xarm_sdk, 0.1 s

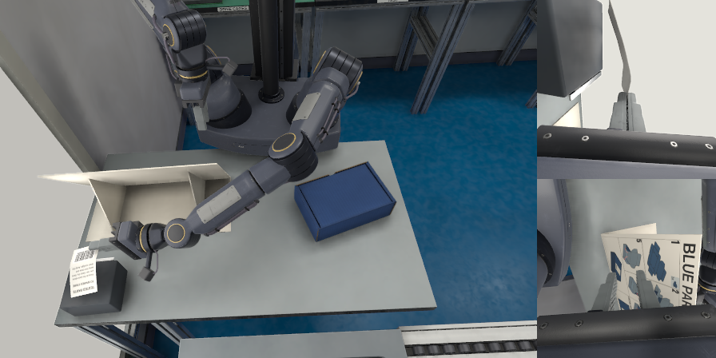R 288 -137 287, 17 2 -98, 98 8 18, 26. L 578 -368 139, 15 -97 -17, 3 -17 99, 0. Base. Camera 889 111 891, -58 -9 -81, -10 99 -4
right.set_servo_cartesian([287.9, -136.6, 287.5, 169.9, -0.2, 94.7])
right.set_gripper_position(201)
left.set_servo_cartesian([578.0, -368.3, 139.2, 99.9, 0.1, 8.7])
left.set_gripper_position(1)
base.move(0.0, 0.0, 0.0)

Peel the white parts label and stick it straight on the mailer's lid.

right.set_servo_cartesian([287.8, -136.4, 287.5, 169.9, -0.1, 94.7])
left.set_servo_cartesian([584.8, -346.0, 160.0, 99.9, 0.1, 8.7])
left.set_gripper_position(23)
